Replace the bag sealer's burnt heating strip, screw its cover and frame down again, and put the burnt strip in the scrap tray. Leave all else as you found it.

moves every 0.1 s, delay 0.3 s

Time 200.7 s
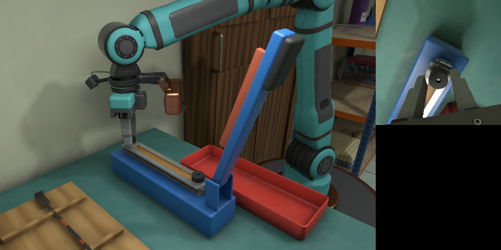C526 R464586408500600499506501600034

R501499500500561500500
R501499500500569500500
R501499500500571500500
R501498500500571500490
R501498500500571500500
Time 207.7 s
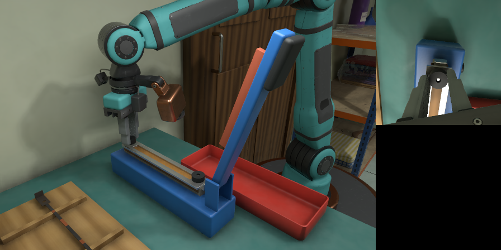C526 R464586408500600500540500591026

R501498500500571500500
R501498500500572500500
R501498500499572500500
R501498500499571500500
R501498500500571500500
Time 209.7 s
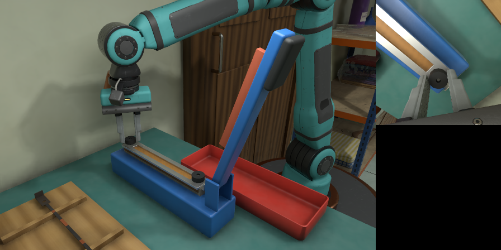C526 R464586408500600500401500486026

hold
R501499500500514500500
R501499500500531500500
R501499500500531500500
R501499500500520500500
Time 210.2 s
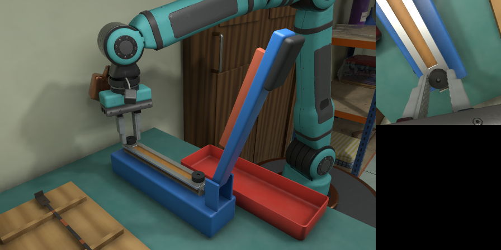C526 R464586408500600499415500447026

hold
hold
hold
R501499501500500500504
R501499501500509500500
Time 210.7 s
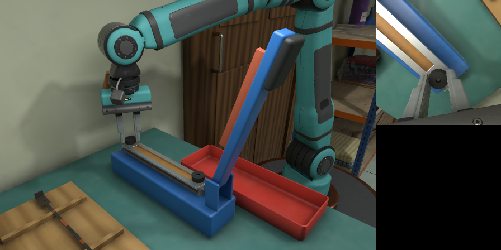C526 R464586408500600499403500475025

R501499501500526500500
R501499500500532500500
R501499500500525500500
hold
hold
hold
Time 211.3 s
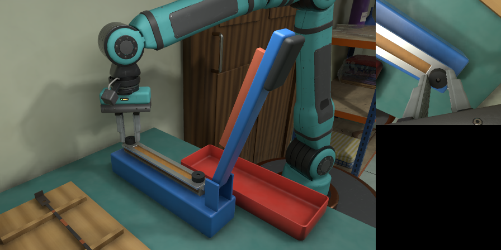C526 R464587408500600499400500499024

hold
R501499500500501500514
hold
hold
hold
hold
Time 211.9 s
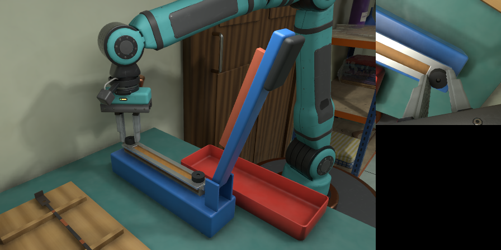C526 R464587408500600499400500506026

hold
R501491500
R501483499500498501500
R499476495498491502500
R497474489496481505496
R494478482494470508500
R492483477493461511500
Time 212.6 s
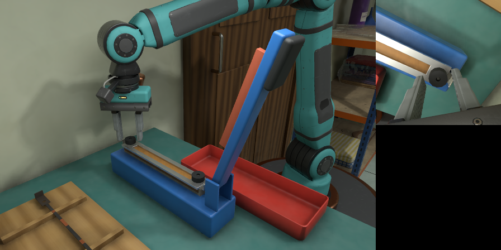C526 R464585408500600499400500506038

R489489476494456514500
R486493476494454516497
R482497478496454518500
R479500480497454519500
R475503483498454520500
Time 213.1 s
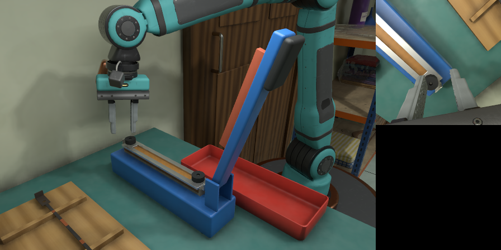C526 R461577400491599490407488465034

R472505485499455521495
R470508487500456523500
R468509488502457525500
R466511490503458526500
R465512490504458527496
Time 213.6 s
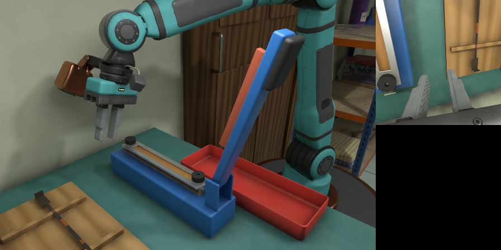C526 R452577392477594476454467418026

R464513491506459529500
R463513491507461530500
R463514490508463531500
R463514489508465530500
R467514486507472525500
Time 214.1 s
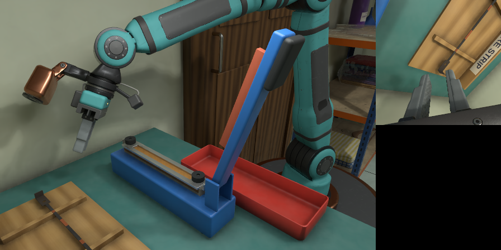C526 R438582387464585462522468408022

R472514485506480519497
R480510487504488512500
R488507491
R495502495500497503500
hold
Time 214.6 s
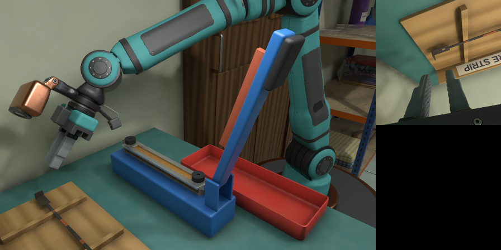C526 R424588383454574452566492426022

hold
hold
hold
hold
hold
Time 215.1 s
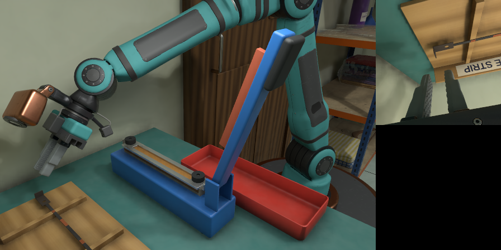C526 R420590380452572449573500431019

R499507499
R497514498501500500500
R496520496
R496520495
R496517495
R497515496
R497513496
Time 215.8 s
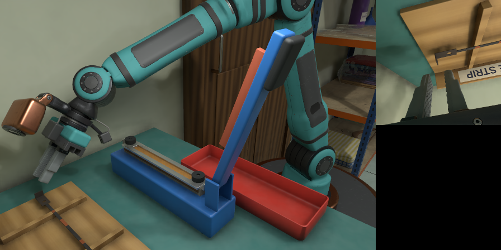C526 R418594379452572450573500431019

R498510497
R499506498
hold
hold
hold
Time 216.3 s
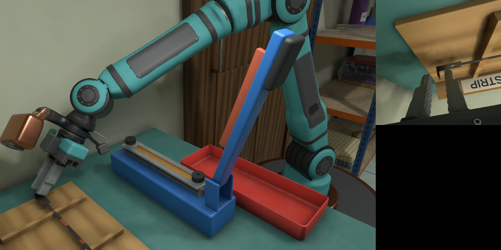C526 R417601377452572450573500431019

R501498500500500500481
hold
hold
hold
hold
hold
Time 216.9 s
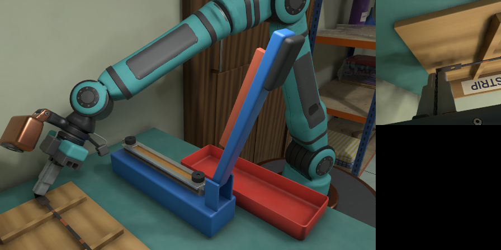C526 R417602377452572450573500431001

R501492500
R501485500
R501479500
R503477501
R508474507
R517472515
R528472527
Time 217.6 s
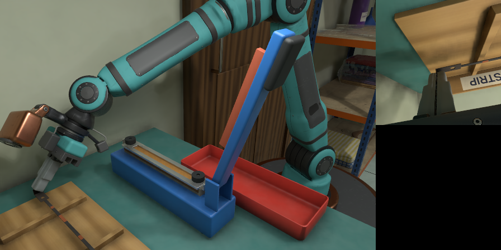C526 R416600377452572450573500431000

R539475537
R545479543
R548481545
R549483546
R549483547
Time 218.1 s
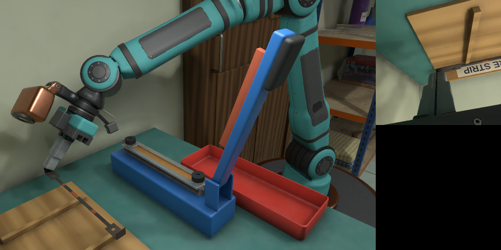C526 R422590383452572450573500431000

R551484546
R552485545
R554488543
R555491539
R559500530500501500500
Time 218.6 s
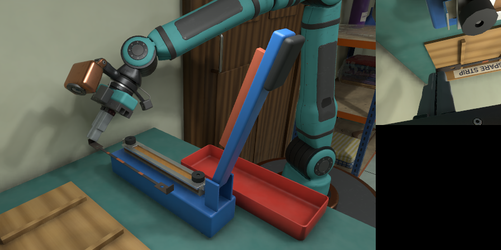C526 R444581404452572450573500431000

R561509518
R563516504
R564520493
R564520484
R563520479
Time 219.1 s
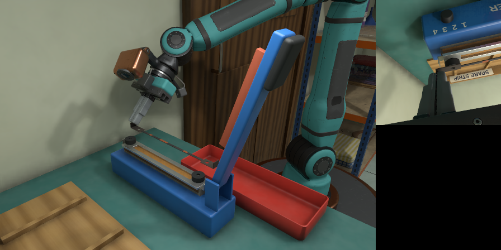C526 R464579417452572450572500431000

R562519476
R560519476500500499500
R551515480
R540511484
R525507490500500500500
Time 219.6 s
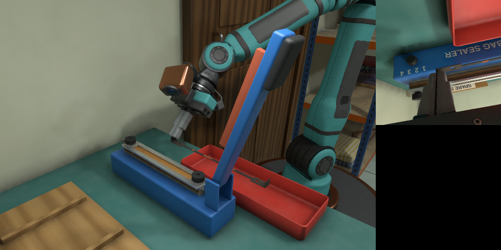C526 R492588412451572450572501430000

R515504494
hold
hold
R502499500
hold
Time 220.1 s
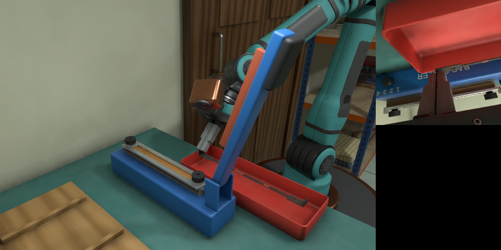C526 R508593406451572451572501430000

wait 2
R500507502
R499514503
R499520502
R499521501
R500520501
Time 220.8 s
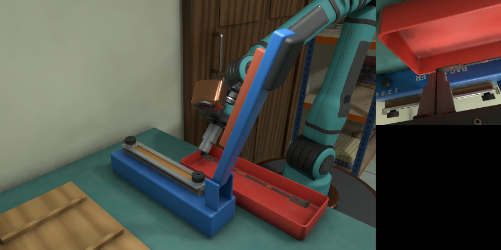C526 R508594405451572450572500430000

R500518501
R501516501
R501512501
R501508501
hold
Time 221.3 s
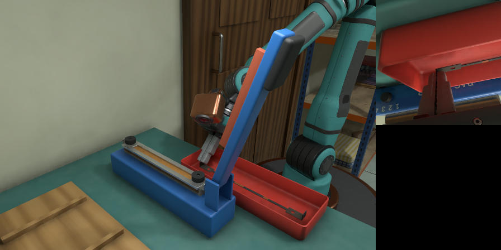C526 R508602406451572450572500430000

hold
hold
hold
R500499500500500500516
hold
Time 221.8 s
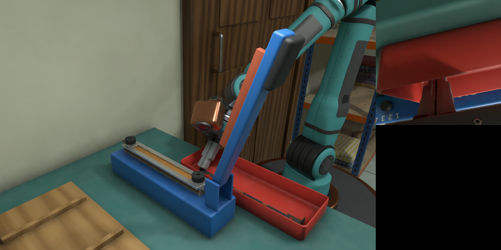C526 R508606406451572451572500430000

hold
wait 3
R501489501
R502479501500500500509
R506468506
R512463512500500500522
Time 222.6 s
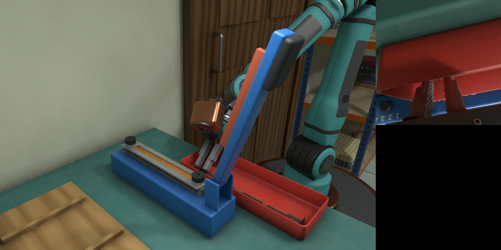C526 R508606406451572451572500430016

R522461523
R531460532500500500522
R537461538
R538462538500500500513
R533469533
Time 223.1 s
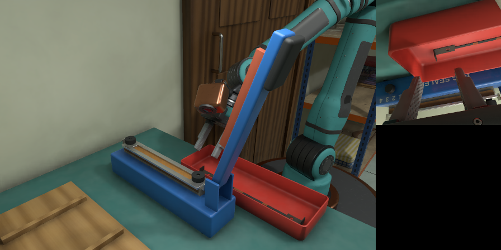C526 R511595409452572451572500430047

R526476526
R516484517
R509490510
hold
hold
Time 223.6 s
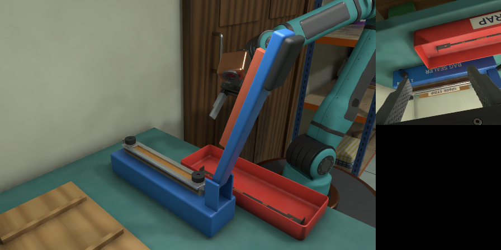C526 R525581423452572450572500430080

hold
hold
hold
hold
R500500500
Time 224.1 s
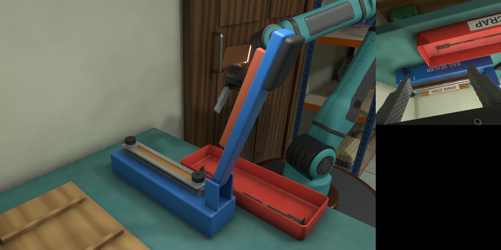C526 R527578426452572450572500430080

hold
hold
hold
hold
hold
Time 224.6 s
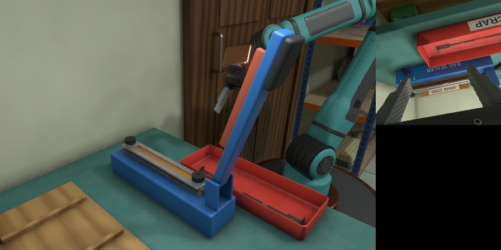C526 R527578426452572451572500430080

done
